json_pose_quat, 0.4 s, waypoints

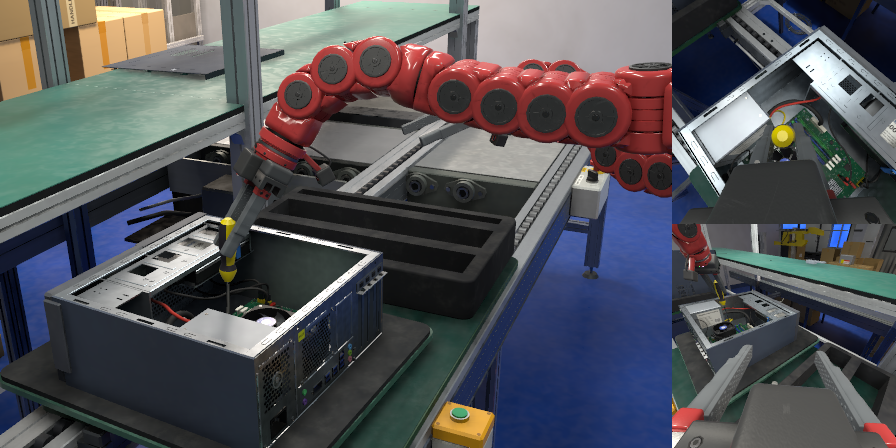R 704 -182 1126, 70 64 -32, 67 -74 -4, 80. L 823 275 1072, 38 40 -84, 77 -64 4, 23. Camera 237 1121 1518, 40 -83 -38, -90 -43 -1
{"right": {"position": [0.704, -0.182, 1.126], "rotation": [0.224, -0.762, -0.279, -0.539], "gripper": 0.080}, "left": {"position": [0.823, 0.275, 1.072], "rotation": [0.103, -0.865, -0.411, -0.267], "gripper": 0.023}}

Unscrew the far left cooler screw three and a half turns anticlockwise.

{"right": {"position": [0.703, -0.182, 1.127], "rotation": [0.223, -0.762, -0.280, -0.540]}, "left": {"position": [0.832, 0.277, 1.077], "rotation": [0.044, -0.948, -0.166, -0.267], "gripper": 0.000}}
